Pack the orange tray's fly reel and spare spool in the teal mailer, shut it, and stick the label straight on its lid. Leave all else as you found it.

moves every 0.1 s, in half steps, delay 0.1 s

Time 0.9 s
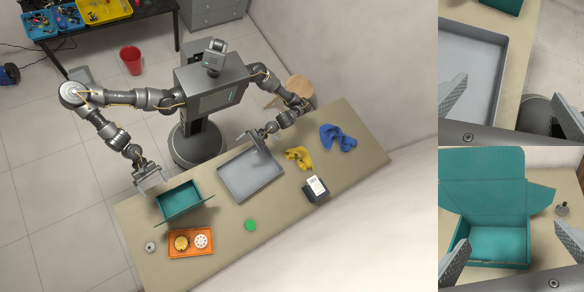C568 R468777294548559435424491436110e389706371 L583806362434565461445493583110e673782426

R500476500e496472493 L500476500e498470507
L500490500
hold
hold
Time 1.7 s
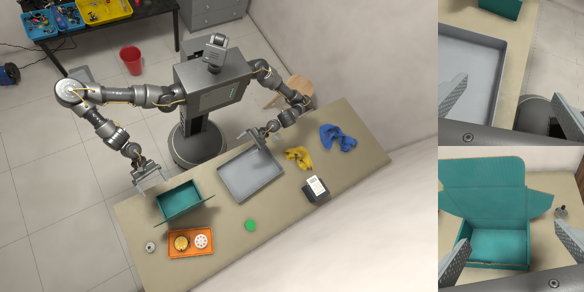C568 R468773294548559435424491436110e389700370 L583802362434565462445493583110e672776427

L580486505499490498500
L599482508499488498500
L604472508499486498500
L603460507499482498500
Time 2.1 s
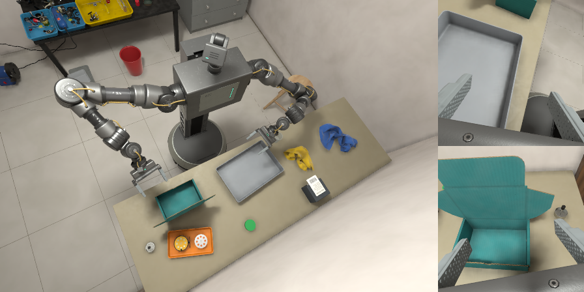C568 R468773294548559435424491435110e389700370 L600799364438565457439494579100e677770439

L596446505499480496500
L589434503499480496500
L578424502500478497500
L572416502499476498500
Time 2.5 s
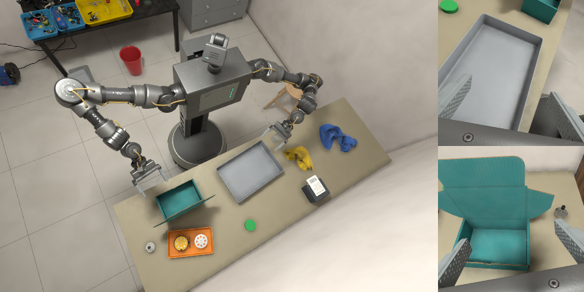C568 R467773294548559435424491436110e389700370 L620787365446566448428496570100e682759453

L567414501497476497500
L567412501499478496500
L565414502499478496500
L562418502499478498500
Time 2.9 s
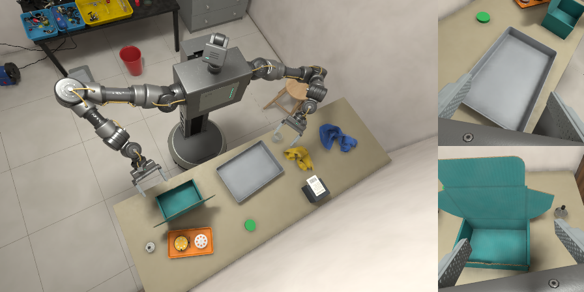C568 R468773294548559435424491436110e389700370 L634769365457567439418499557100e684748460

L551434501499482498500
L534456503500488497500
L518478500
L507492499500498500500
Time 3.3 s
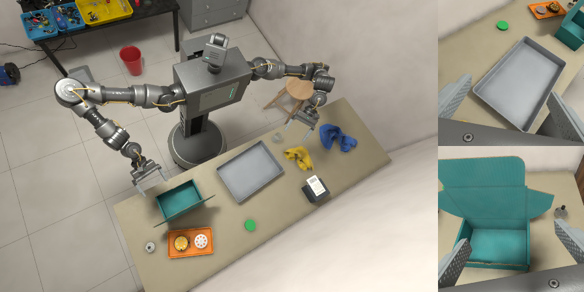C568 R468773294548559435424491436110e389700370 L643757366465567434412500547100e684742461

hold
hold
L498500501
B500500496
B500500490
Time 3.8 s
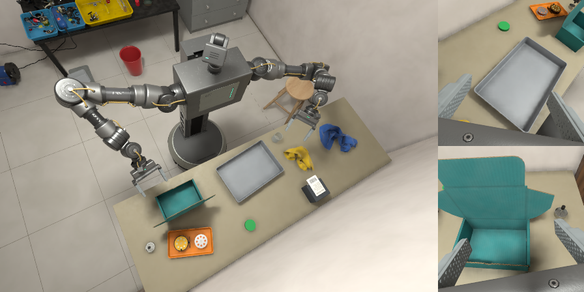C568 R468773294548559435424491436110e389700370 L644757366465567434412500547100e684742461

B500500481
B500500473
R497500500 L497500497 B500500465
B500500458
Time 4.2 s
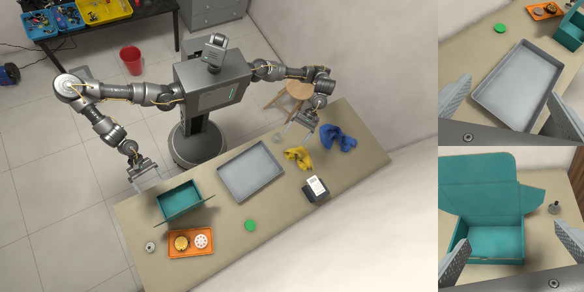C568 R461773296545559433421490439110e386700377 L640757361462567436414500551100e685742454

R498500501 B500500452
R498500501 B500500445
B500500439
B500500434
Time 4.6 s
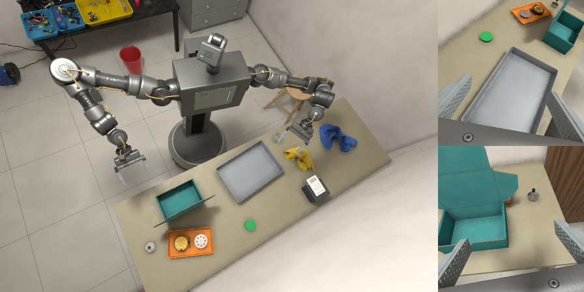C568 R442773306535559427414491450110e379700396 L628757345454567442421500562100e685742432

R498500501 L497498500 B500500429
B500500423
B500500420
R498500501 L500500500 B500500418
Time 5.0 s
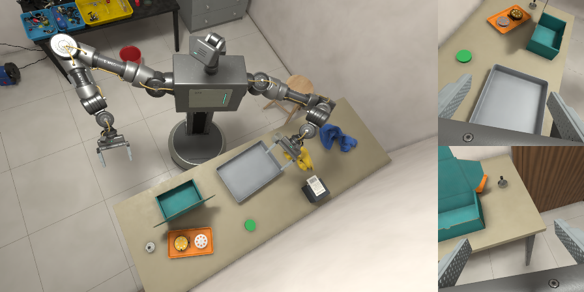C568 R417773325520559422406491468110e373700426 L607757326443567452435500576100e681742399

B500500414
L500500500 B500500412
B500500412
B500500412
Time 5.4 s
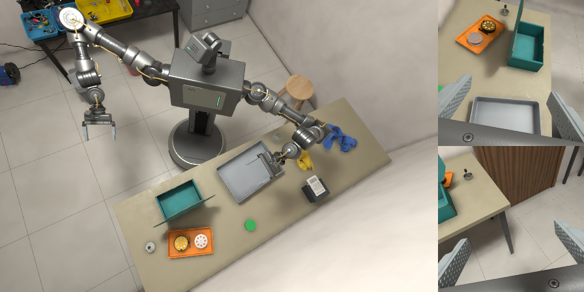C568 R393773355501559419401491492110e375700463 L577757309433567467456500590100e666742362

B500500411
B500500411
B500500415
B500500417
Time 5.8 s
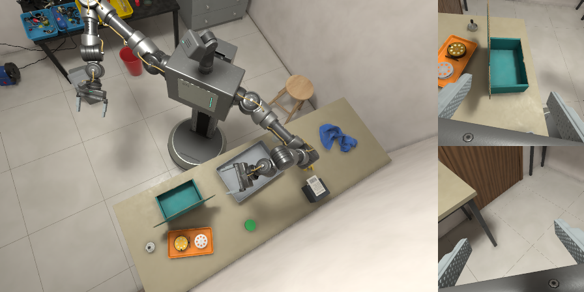C568 R376773390481559422402491517110e385700500 L543757300427567485480500598100e642742329

B500500420
B500500423
B500500429
B500500433
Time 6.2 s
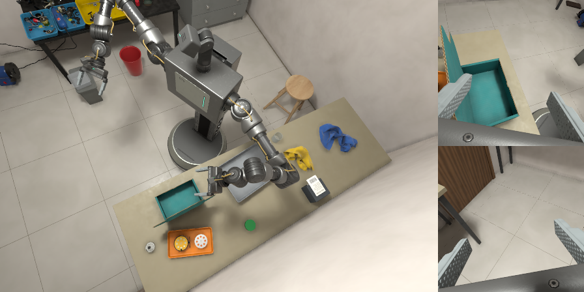C568 R368773425463559428408491539110e403700529 L511757299426567502502500600100e614742305

B500500439
R502498499 L503500500 B500500445
B500500452
R502500499 B500500459
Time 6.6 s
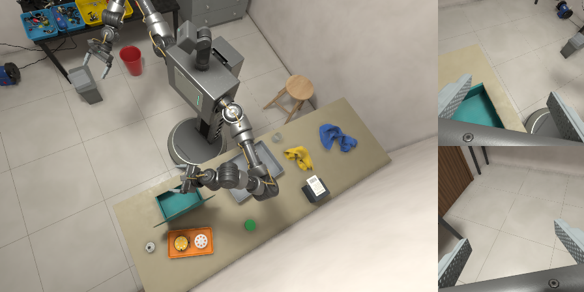C568 R368773453451559436417491555110e421700550 L486757304427567515520500598100e589742291

L502500499 B500500466
R500500497 B500500473
L502500499 B500500481
B500500490
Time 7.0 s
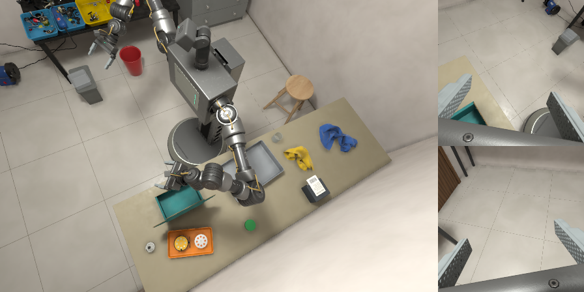C568 R371773469444559441423491563110e433700560 L472757308429567523530500595100e573742285

R500500497 L503500497 B501500497
B508500500
B519500500
R496502498 B532500500
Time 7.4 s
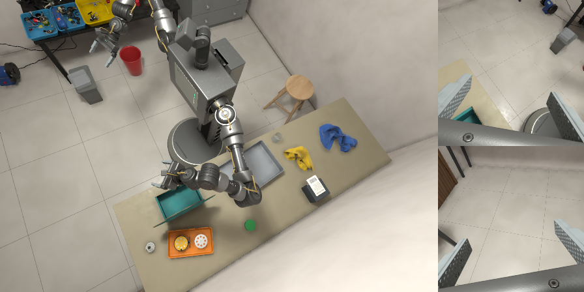C568 R371772471443559442424490565110e434700561 L470757309429567524532500595100e570742284

B543500500
B553500500
L496502498 B560500500
B565500500
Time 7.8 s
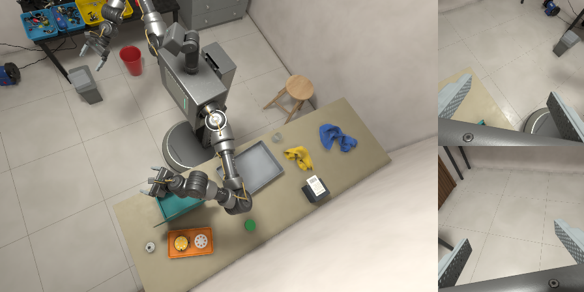C568 R357773462443559442424491565110e421700551 L456757299430567524532500595100e557742274

B568500501
B569500500
B568500500
B565500500
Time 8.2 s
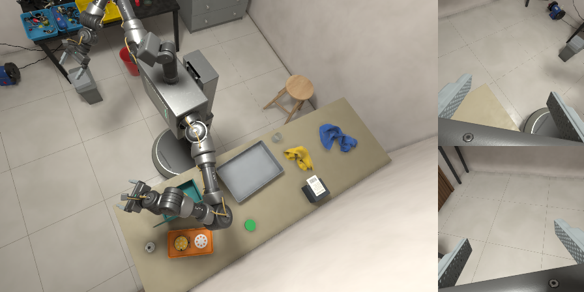C568 R335773445443559442424491565110e398700535 L434757283430567524532500595100e534742258

B559500500
B552500500
B542500500
B531500500
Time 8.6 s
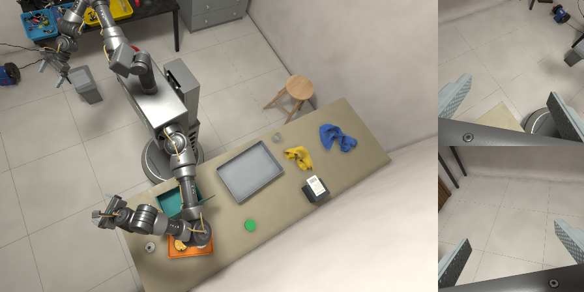C568 R314773431443559443424491565110e378700521 L413757268430567524532500595100e514742244

B519500500
B508500501
B501500505
B499500513
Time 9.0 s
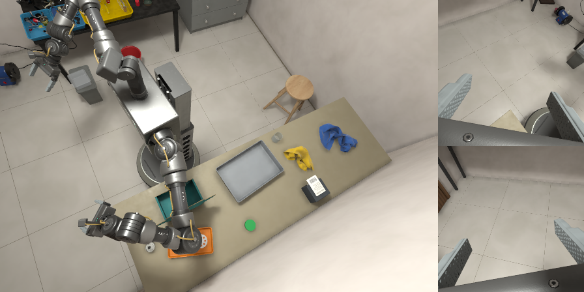C568 R306773425444559442424491565110e370700515 L405757263430567524532500595100e507742238

B500500522
R497500497 B500500532
L499502496 B500500540
R500500497 B500500548
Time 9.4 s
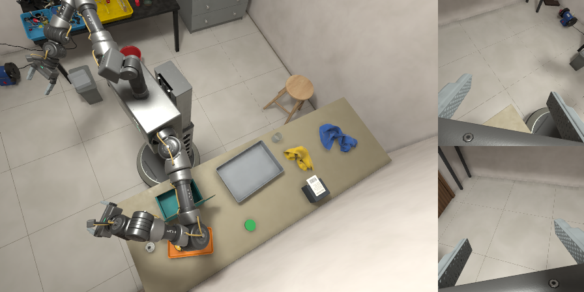C568 R305773417447559439421491560110e364700510 L414757261428567520527500596100e515742241

B500500556
R502498499 B500500562
R500500497 L502500499500498500500 B500500567
L502500499 B500500573
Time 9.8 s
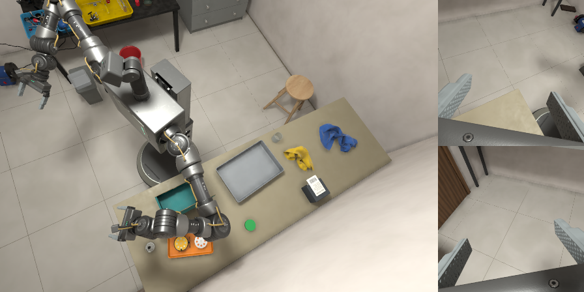C568 R304773393457559432412491547110e347700494 L435757255426567509512500599100e538742252

B500500578
R502498499 B500500582
B500500585
B500500586
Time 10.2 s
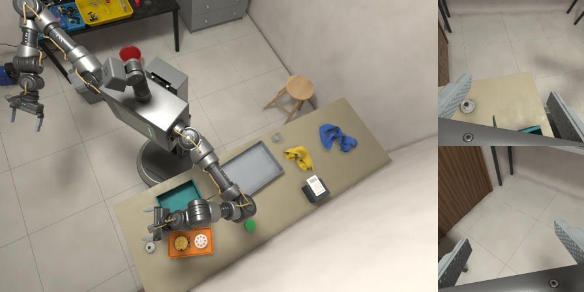C568 R307773359473559424404491527110e327700467 L466757253426567492489500599100e567741273

B500500587
L501500502 B500500587
L501500502 B500500586
B500500584
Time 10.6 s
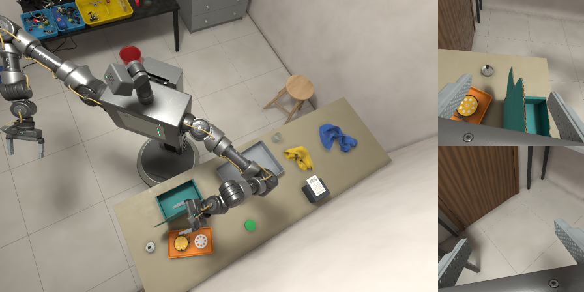C568 R321773322492559420400491503110e313700432 L500757259430567474465500594100e594741303

B500500581
B500500577
B500500572
B500500566
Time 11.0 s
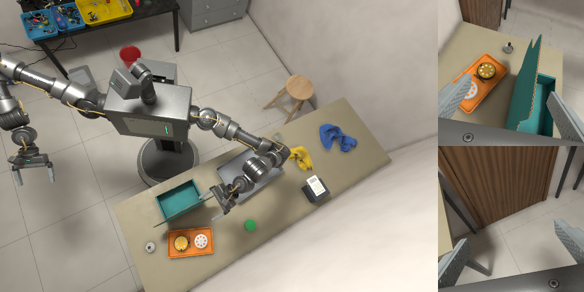C568 R341773292511559420403491480110e308700397 L530757272438567458444500583100e611741337

R498500501 B500500560
L497500500 B500500553
R498500501 B500500545
B500500536
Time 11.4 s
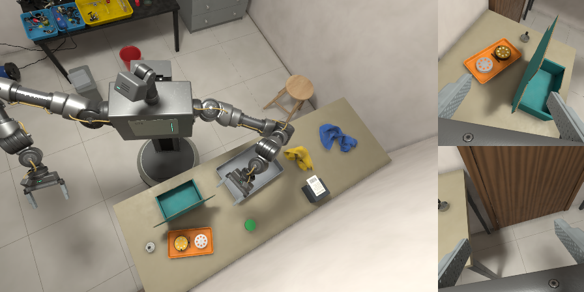C568 R361773273525559423408491463110e310700370 L550757286447567448430500572100e619741364

R497500503 B500500528
L499500498 B500500519
B500500510
R498500501 L499500498500502500500
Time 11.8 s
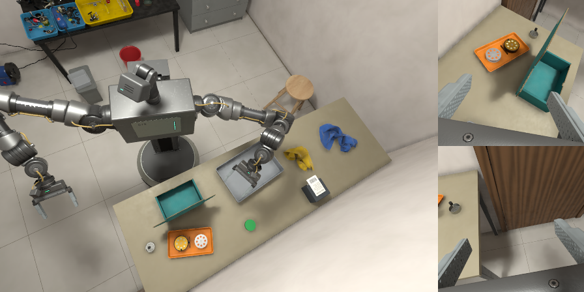C568 R371773265531559426411490455110e312700358 L559757294451567444424500565100e621741378

hold
hold
hold
R502502499500498500490 L499502498500500500490
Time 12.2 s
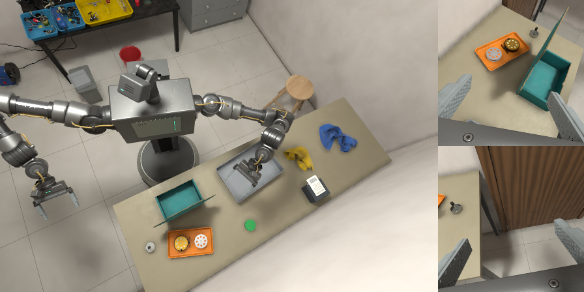C568 R372773265532559426411491455110e313700357 L559757295451567444425500566100e621742378

R509518492501492502500 L493514485502500499500e497502487
R518538482504486502500 L486530468503502497500e494504471
R530562467508476503500 L477548449505504496500e489512447
R539578459510468505500 L470562434505504496500e485512436
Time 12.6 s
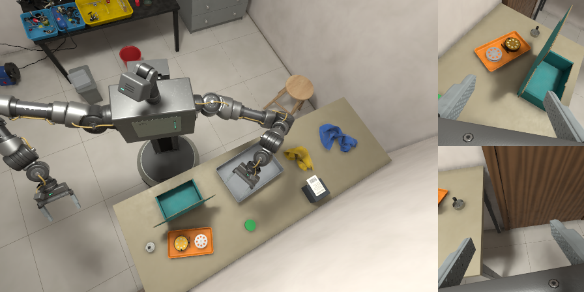C568 R374778263536561429415490448100e311704354 L558761291451568445425500566090e620742375

R545584457510466505500 L467568428506502495500
R549582459508464506500 L467568428505502493500
R558574461508464506500 L467568431505504493500
R567564461510464505500 L469568429503504495500
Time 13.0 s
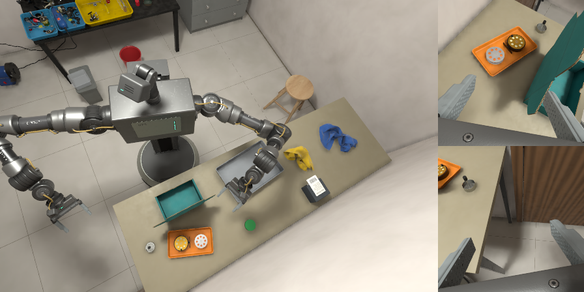C568 R384795254549567444431491428100e309725339 L551775276452572449427500569090e616746360

R580548464510466505500 L469568429503504495500
R592530466510466505500 L469568429503502495500
R601512474508468506500 L469570429506502495500
R604498480508472506500 L470568428506502495500
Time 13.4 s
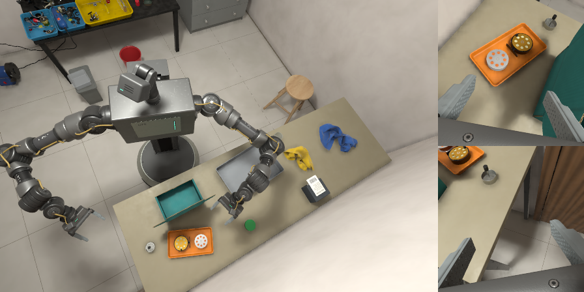C568 R401803247559571462451495413100e317758321 L544789261454575453429500571090e608753345

R601490483508474506500 L469566429503504495500
R602486481507474505500e582506402 L469566429503504495500
R599486484507476505500e574478411 L470566431503502495500
R592486485507478505500e566458420 L471562435503502495500
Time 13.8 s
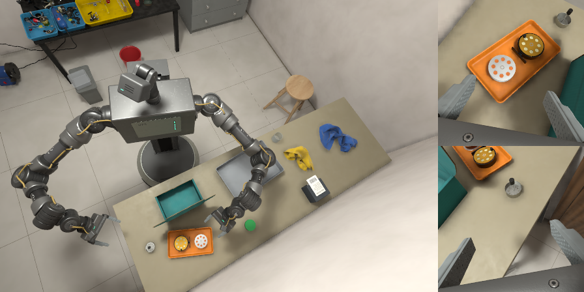C568 R422802243562575477469497405100e334766300 L538803247455579458431500573090e597758331

R572488489505482503500e552460440 L476548447503502495500
R548490491501488502500 L484532463
R523494499 L493514482
R507498502500498500500 L497504497500500500500
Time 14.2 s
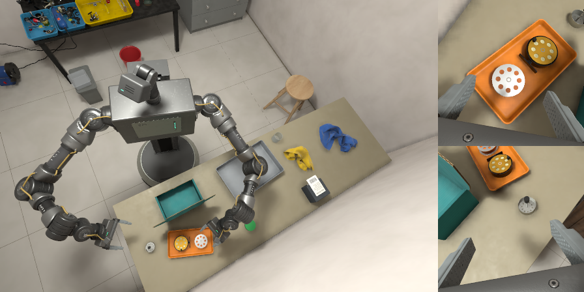C568 R436800240563577487480500402100e345759287 L534812237457581460432500574090e587760321

hold
hold
L493518495
L488538489
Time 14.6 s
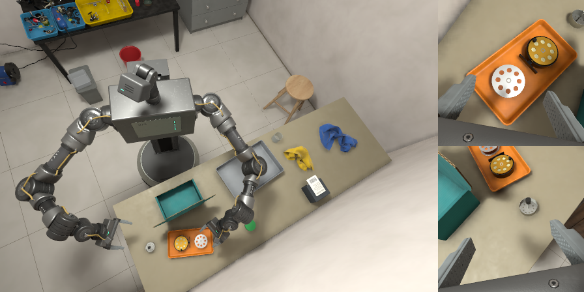C568 R436799241563577487480500402100e346759287 L534813237457581460432500574090e586760321

L481558487
L480564483
L480568486
L483562486
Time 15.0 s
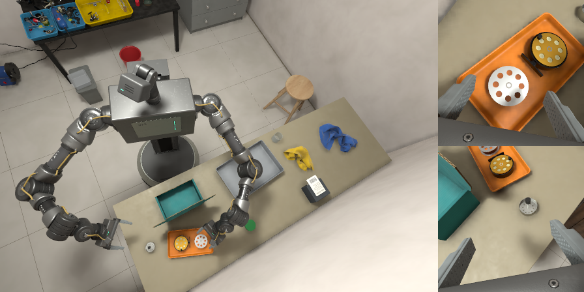C568 R436799241563577487480500402100e346759287 L530824234456581461433500574090e582765319

L487554490
L491544492
L495536494
L493530495
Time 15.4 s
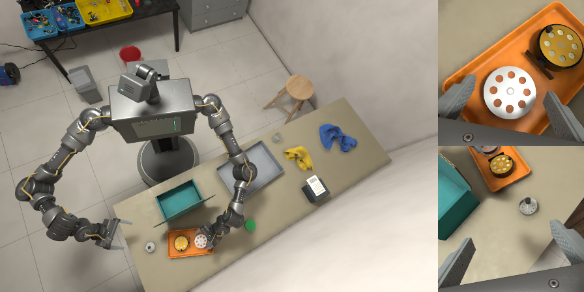C568 R436799241563577487480500402100e346759287 L527835232456581461432500574090e576770317

L495518497
hold
hold
L501498502500500500475
hold
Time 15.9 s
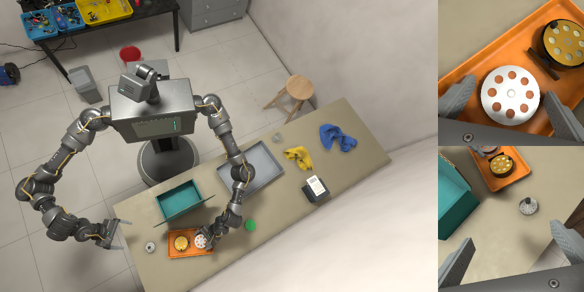C568 R436799241563577487480500402100e346759287 L526838231457581460432500574090e574772316

hold
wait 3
L500500500500500500492
hold
hold
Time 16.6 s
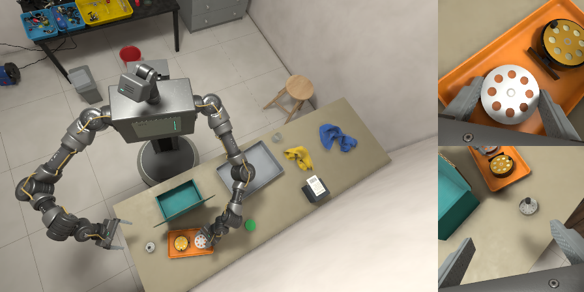C568 R436799241563577487480500402100e346759287 L527838231456581460432500574070e574772317

L500474500
L497446500
L482420500499496498500
L460414500500492500500
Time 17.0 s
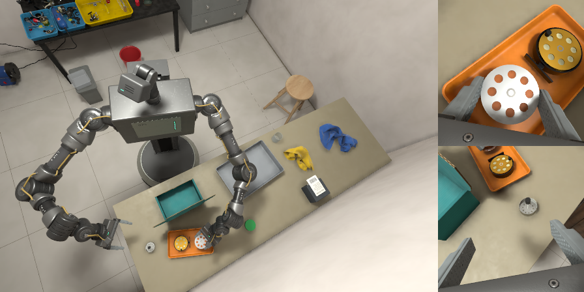C568 R436800241563577487480500402100e346759287 L526832231457581460432500574070e576769316

L438412498500490500500
L425416498500488500500
L418418499500486500500
L416418498500484500500
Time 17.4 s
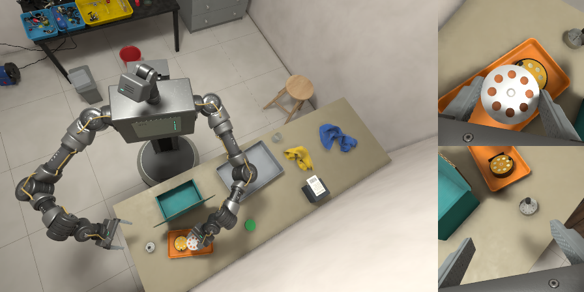C568 R436800241563577487480500402100e346759287 L514814231461581457426501568070e574763313

L416418498500486500500
L416418498500486500500
L419420498500486500500
L418418499500484500500e437430467
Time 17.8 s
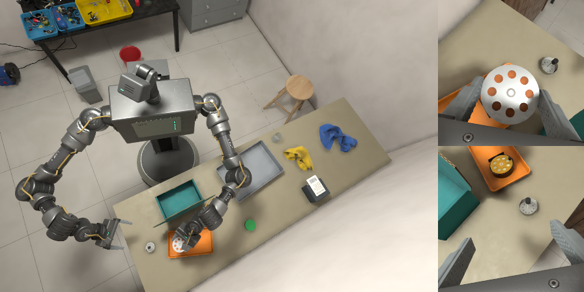C568 R436799241563577487480500402100e346759287 L496797230465581452420500560070e564754306

L419418501500484500500e440408470
L419420506500484500500e434398475
L416428522500484500500e435400485
L415440539500482500500e433402492
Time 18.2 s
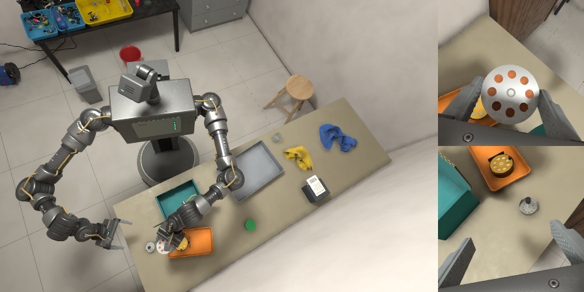C568 R436799241563577487480500402100e346760287 L480781230471581449413500550070e551738299

L424466565500480500500e442414500
L437486583501480502500e449422504
L452510598501482502500e458428509
L466526605503484500500e455432512
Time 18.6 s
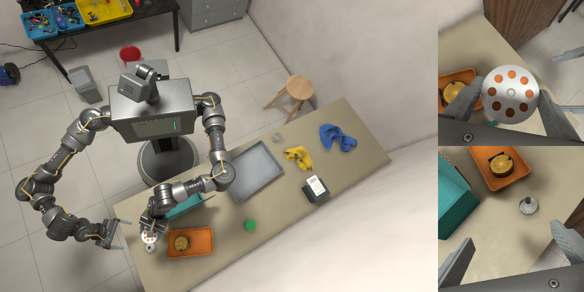C568 R435800241563577487480500402100e346760287 L466775241477580445408501539070e539720299

L482542605502484499500e452436515
L495554599502482499500e448450513
L517568585501480502500e455468509
L538578573501480502500e467496502
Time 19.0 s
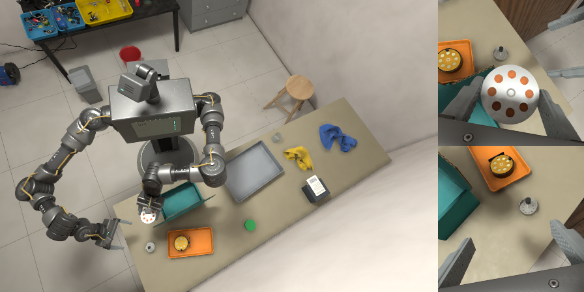C568 R436799241563577487480500402100e346759287 L461784265485580443404501526070e529707301

L557584554503482500500e486520493
L569586538502484499500e494524492
L575586526500484500500e505528490
L573580521500486500500
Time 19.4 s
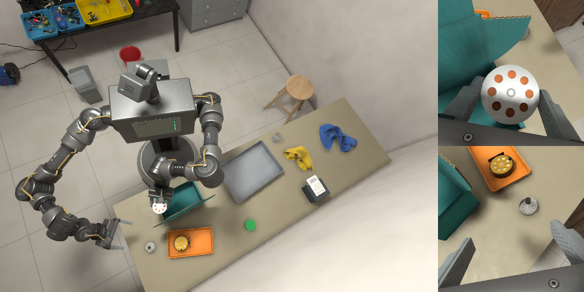C568 R436800241563577487480500402100e346759287 L473801275492581441401500514070e525708301

L558564516500488500500
L543546511500492500500
L522522505
L508506503502498499500
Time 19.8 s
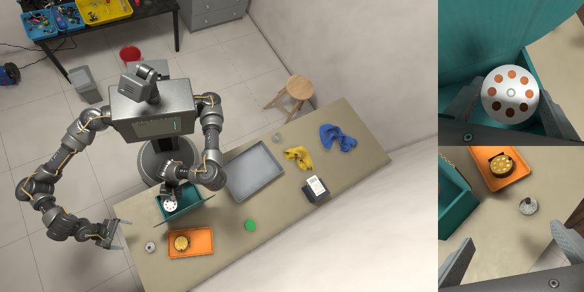C568 R436799241563577487480500402100e346759287 L484814278496581441400500507070e528717298

hold
hold
L504522489
L509548479
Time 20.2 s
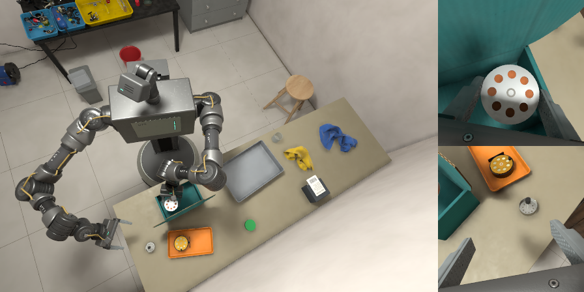C568 R436799241563577487480500402100e346759287 L484814278497581441400501507070e528717298

L510572475498500501500
L509582477e519576492
L505578485e514568498
L503566495
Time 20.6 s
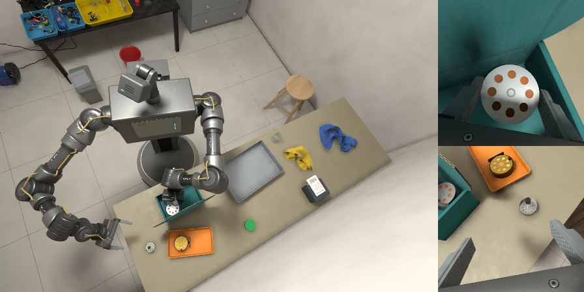C568 R436799241563577487480500402100e346759287 L486829273497581441400500506070e532730297

L500548500
L500532503e510540502
L500516503
L501506502500498500510
